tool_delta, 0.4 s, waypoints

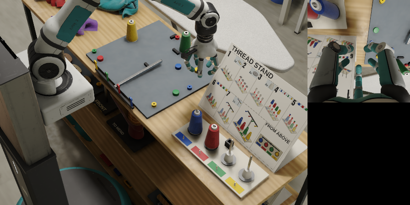R 180 1225 1294, 0 100 0, 25 0 97, 54, tips 0 -35 147, 33 -11 146, 21 28 146, -20 28 147, -33 -11 146. Base. Camera 2259, 0 74 67, 100 0 0

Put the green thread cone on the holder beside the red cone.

R556635503499500500499t500500500i500500500m500500500r499500500l500500500 B500500500
